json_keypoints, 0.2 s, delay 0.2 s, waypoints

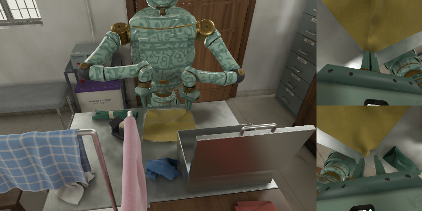R 344 -106 60, 1 1 -100, 71 -70 0, 28. L 338 129 18, 0 1 -100, -69 -72 -1, 2. Base. Camera 1332 -43 769, -81 0 -59, 2 100 -3
{"right": {"points": [343.0, -106.8, 180.4, 326.7, -89.2, 60.4, 360.9, -122.8, 60.4]}, "left": {"points": [338.2, 127.8, 138.5, 330.8, 120.5, 18.4, 346.2, 136.7, 18.5]}, "base": [0.0, 0.0, 0.000]}

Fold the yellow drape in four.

{"right": {"points": [339.6, -94.8, 153.5, 321.9, -76.4, 33.5, 358.3, -112.2, 33.5]}, "left": {"points": [338.3, 127.9, 138.4, 330.6, 120.3, 18.4, 346.5, 137.0, 18.5]}, "base": [0.0, 0.2, 0.000]}
